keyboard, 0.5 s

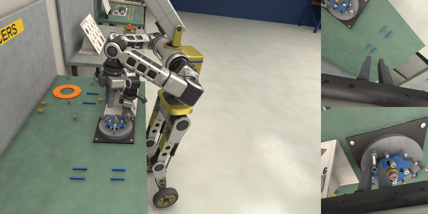R -116 744 974, -20 98 -1, 7 1 -100, 14. L -138 472 683, -10 99 -6, 53 0 -85, 18. Base. Camera 824, 7 56 82, 99 -12 0

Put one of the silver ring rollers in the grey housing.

R> f6 z15
